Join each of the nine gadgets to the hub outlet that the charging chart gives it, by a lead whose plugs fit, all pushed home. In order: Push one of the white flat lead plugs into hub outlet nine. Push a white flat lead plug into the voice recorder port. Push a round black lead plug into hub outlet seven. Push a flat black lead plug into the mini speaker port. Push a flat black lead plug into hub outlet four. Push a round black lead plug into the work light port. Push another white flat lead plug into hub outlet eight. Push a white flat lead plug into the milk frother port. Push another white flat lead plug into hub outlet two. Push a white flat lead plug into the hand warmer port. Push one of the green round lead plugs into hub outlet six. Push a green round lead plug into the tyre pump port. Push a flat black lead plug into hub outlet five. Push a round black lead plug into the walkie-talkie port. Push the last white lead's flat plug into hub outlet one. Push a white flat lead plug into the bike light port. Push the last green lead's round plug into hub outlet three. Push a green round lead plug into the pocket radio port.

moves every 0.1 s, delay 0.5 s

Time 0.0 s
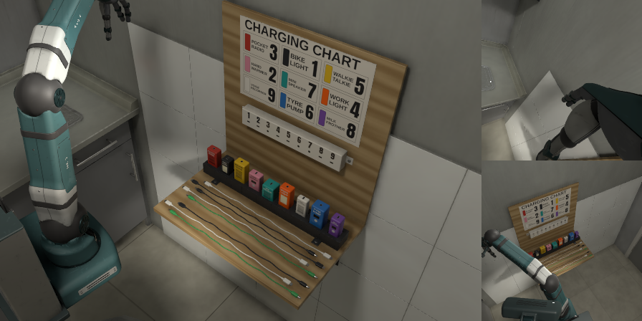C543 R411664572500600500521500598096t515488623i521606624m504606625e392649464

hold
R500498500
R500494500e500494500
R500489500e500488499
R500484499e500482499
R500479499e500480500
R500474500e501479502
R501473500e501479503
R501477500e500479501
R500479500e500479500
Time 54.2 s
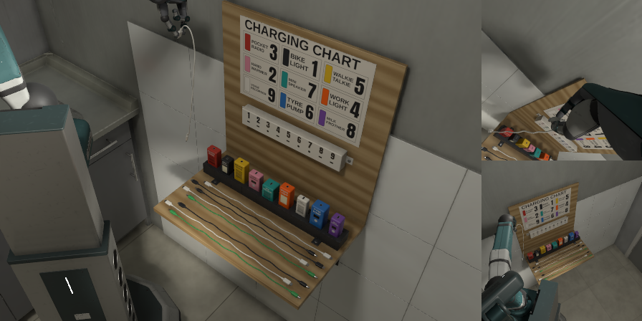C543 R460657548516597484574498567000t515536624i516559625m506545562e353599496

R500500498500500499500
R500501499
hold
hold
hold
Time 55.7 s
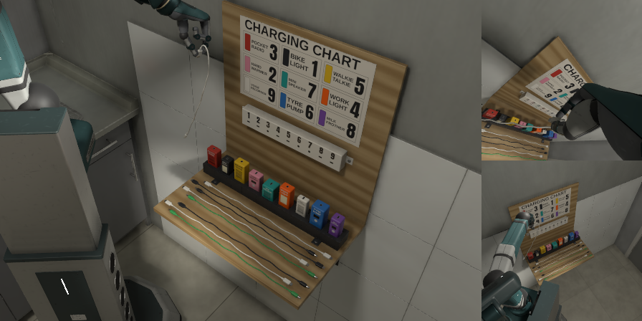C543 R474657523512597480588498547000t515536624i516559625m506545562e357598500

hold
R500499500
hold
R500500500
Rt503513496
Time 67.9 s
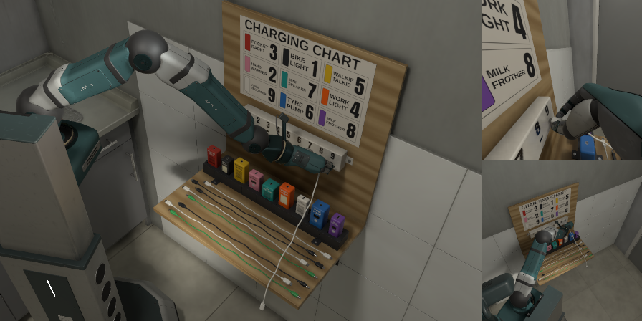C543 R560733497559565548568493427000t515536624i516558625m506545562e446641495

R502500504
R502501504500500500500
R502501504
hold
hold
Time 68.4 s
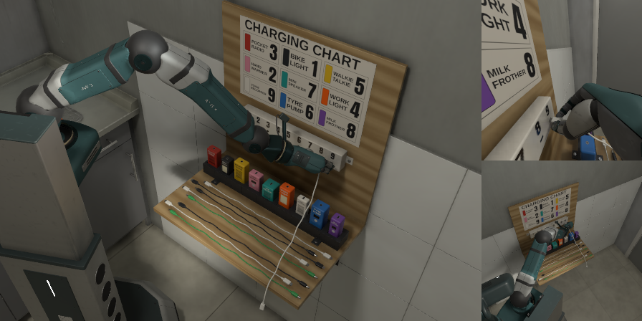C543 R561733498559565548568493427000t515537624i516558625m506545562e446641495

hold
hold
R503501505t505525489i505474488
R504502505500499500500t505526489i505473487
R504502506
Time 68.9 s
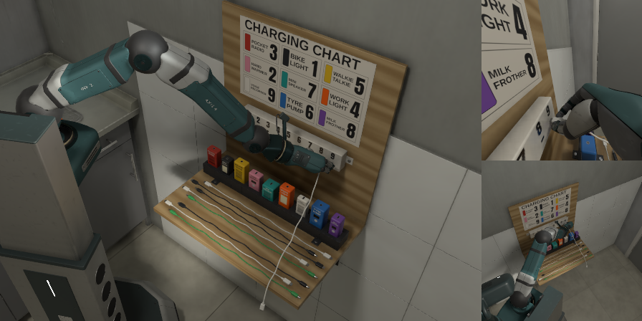C543 R561733498559565549568493427000t515537624i516558625m506545562e446641496

R504502506
Rt507526489
R503502506
hold
hold
R504502507t509531484i507467481
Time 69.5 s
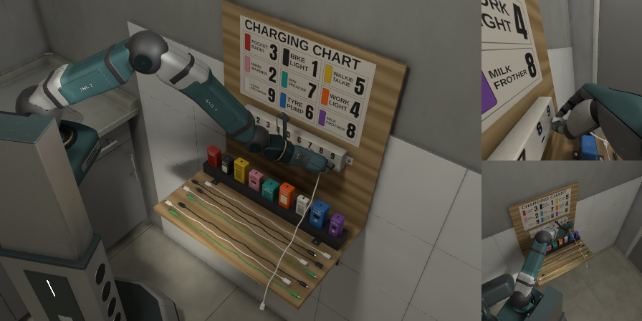C543 R561733498558565549568493427000t513538624i516558625m506545562e446642496

R505502508t509532483i507466480
R505503509500499500500t509533483
R504502507
R504502507
hold
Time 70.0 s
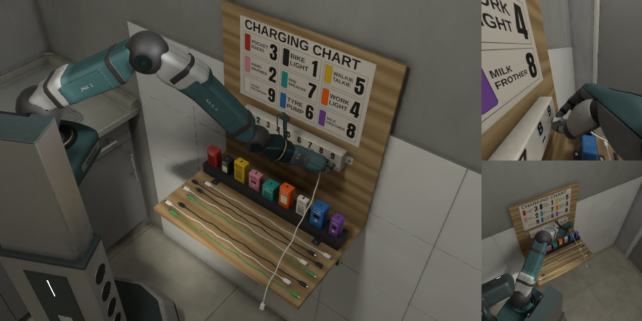C543 R561733498558565549568493427000t513538623i516558625m506545562e447642496

hold
R502503506
R501504505
R500504503
R500504501
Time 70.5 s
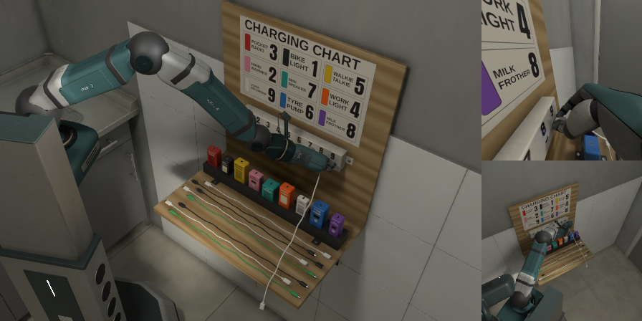C543 R562733499558565549569493428000t514539623i516559625m506545562e447642496

R501503501500500500500
hold
hold
Rt505530485i507467482
R501502502t502516494i503483493
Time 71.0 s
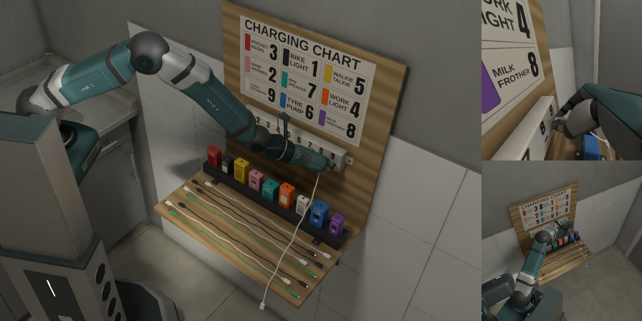C543 R562733499558565549569493428000t516538623i516559625m506545562e447642496

Rt500499500i500501500
R501502503t500498500i500502500
Rt501496500i500503500
Rt501497500
R501501501
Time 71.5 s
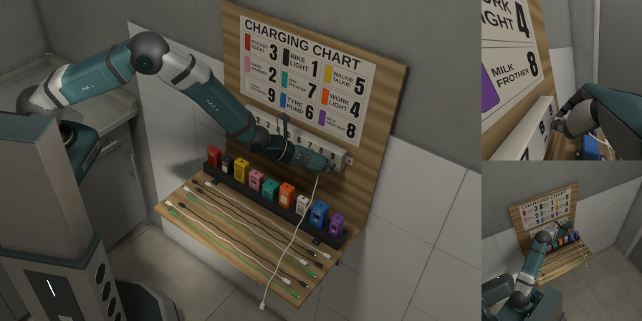C543 R561733499559564549568493427000t516538624i516558625m506545562e447642496

Rt502497501
Rt502496501
hold
R499500500t502496501
R498500498t502496501i500498500
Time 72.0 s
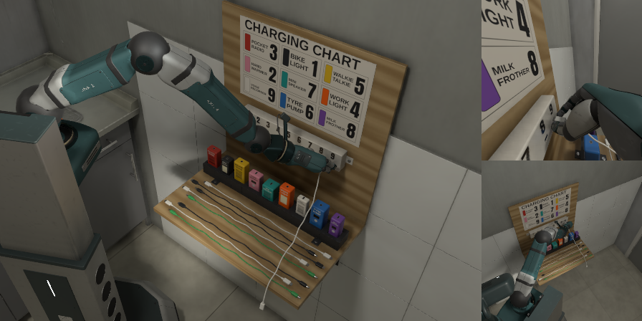C543 R562733499559565549568493427003t515536623i516563625m506545562e447642496

R497499495499501500500t502496501
R496499493
R495499493t499499500m500500502
R495499493i499501500m500500504
R495499493499501501500t498500500m500498508
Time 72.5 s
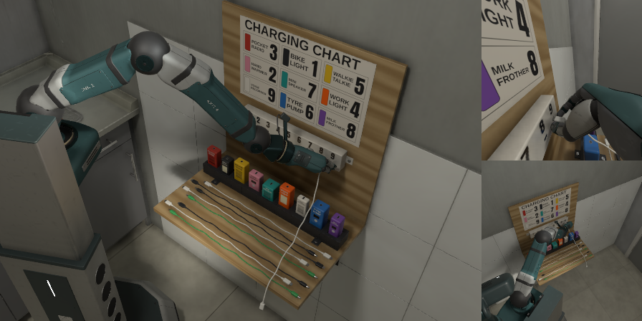C543 R561733499559565549568493427005t516534623i516563625m506545562e447642496

R496499494m500499504
R497499496t499499500i500501500m500498505
R498500498m500499504
hold
Rm500500502
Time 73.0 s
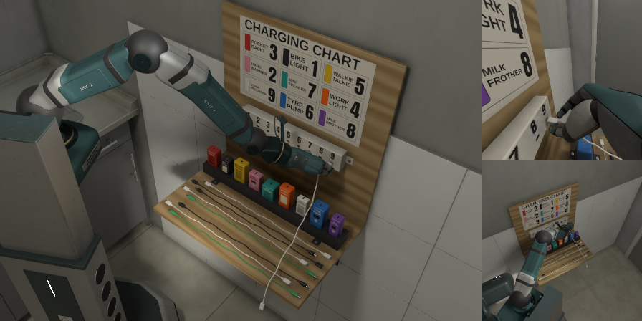C543 R559733496559565547568492427008t517531624i515562625m506545565e446641495

Rm500501502
hold
hold
R499503500t499504500i500495500
R499505501
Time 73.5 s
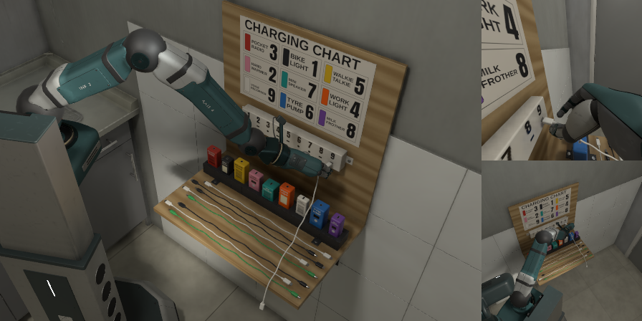C543 R558733494559566547567492426008t516530624i515563625m507543572e445639494

R499504501i501495500
Rt500503500i500496500
Rt500503500i500497500
Rt500503500i500498500
Ri501496499
R501500501t501509497i502489496m500500498
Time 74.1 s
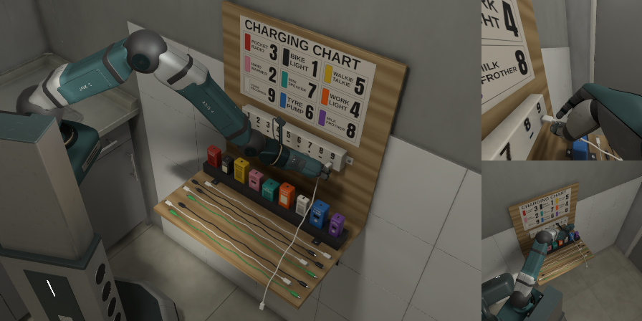C543 R558734494559566547567492426003t515533624i516559625m507543574e446640494

Rt500502499i500497499m499500500
R501500502t501506498i501494498m500500498
Rt501511497i502489496m500500497
Rt501513496i502487495
Rt501512496i502488495m500500497
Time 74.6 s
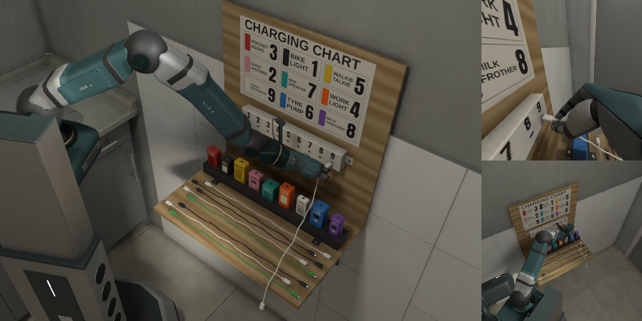C543 R558734494559566547567492426000t515537624i516554625m507543574e446640494

Rt501509497i502490496m500500497
R501500501t500506498i501493497m500500497
R501499501m500500497
R502498502t501511496i502487495m500500497
R503496503t501512495m500500497
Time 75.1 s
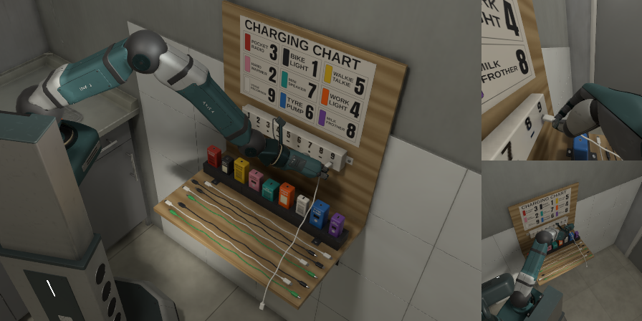C543 R558734495559566547567492426000t516541623i517552624m506544570e446640494

R503496504i503486494
R503498504500500499500t501513495m500501498
R503500504
hold
hold
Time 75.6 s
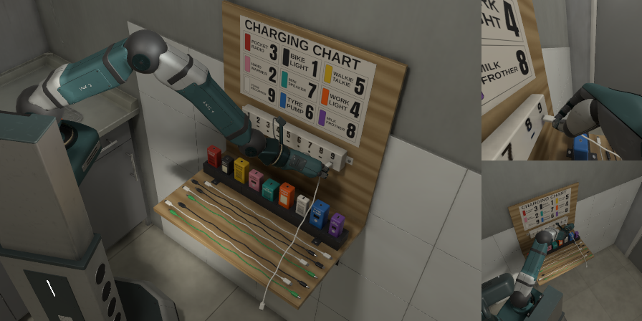C543 R558734495559566547567493426000t515541623i517551624m506544566e446640494

hold
hold
hold
R504502506
R505503506500499500500
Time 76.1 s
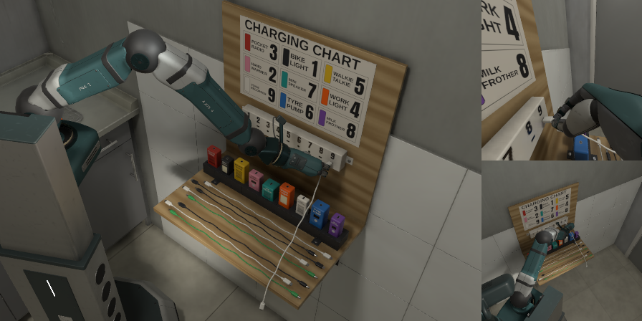C543 R558733494559565547567492426000t517541623i520551624m506545563e445640494

R505503507
R505502508
R505501507
hold
hold
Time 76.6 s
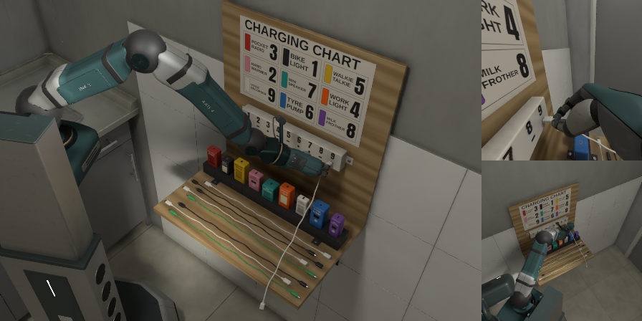C543 R558733494559565547567492426000t517541623i520551624m506545563e445640494

hold
hold
R503501506t499510496i499488495
R502502505500500500500t499500499i498498498m500499504
R501503502t499489501i498511501m500500506
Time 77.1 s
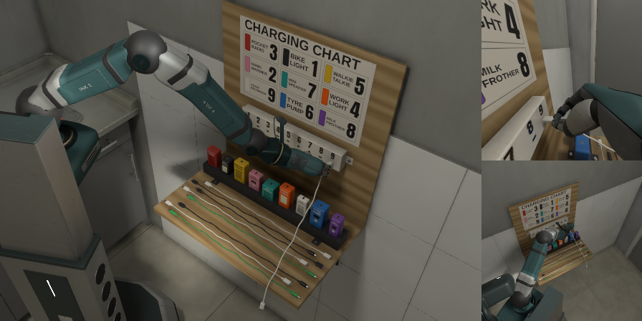C543 R559733495559565547567492427000t517541623i520551624m506545563e446641494

R499503500t500485502i498516501m500499510
R498502498t501485501i498517501
R497501496t500493501m500499504
R496497494500501500500i499503500
R495495494i500499500m500500501
